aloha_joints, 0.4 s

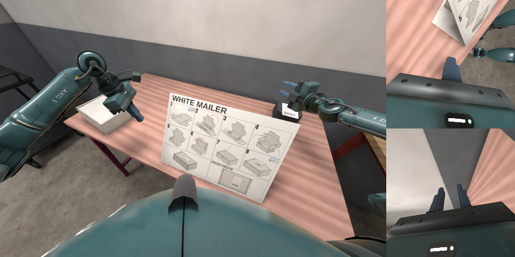R joints 66 78 -82 94 -41 -10 38, 614 -439 223, 98 13 -16, -16 -1 -99, 30. L joints 63 42 -48 96 -93 101 -48, 481 180 190, -3 -34 -94, -100 9 0, 0. Torso joints 394. Base. Head -3 47. Camera 109 -4 522, 68 -4 -73, -5 -100 0
[1.092, 0.730, -0.832, 1.675, -1.625, 1.759, -0.833, 0.00, 1.157, 1.362, -1.439, 1.634, -0.718, -0.174, 0.659, 0.27, 0.394, 0.000, 0.000, 0.000, -0.052, 0.822]

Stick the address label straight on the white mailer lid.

[1.092, 0.730, -0.832, 1.675, -1.625, 1.759, -0.833, 0.03, 0.963, 1.440, -1.509, 1.722, -0.629, -0.537, 0.713, 0.27, 0.394, 0.000, 0.000, 0.000, -0.050, 0.822]
